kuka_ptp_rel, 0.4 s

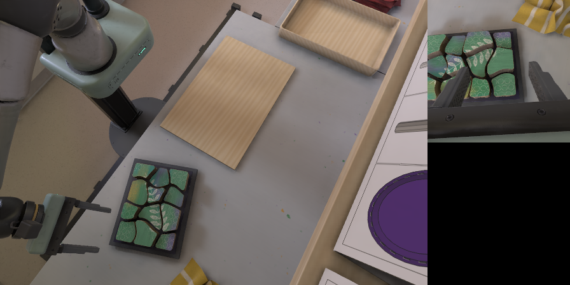R joints 21 46 -54 105 85 81 46, 440 -380 175, 65 26 -72, 38 -93 1, 75. Torso joints 527. Camera 673 -229 758, -20 26 -94, 85 53 -3

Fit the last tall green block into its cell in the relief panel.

END
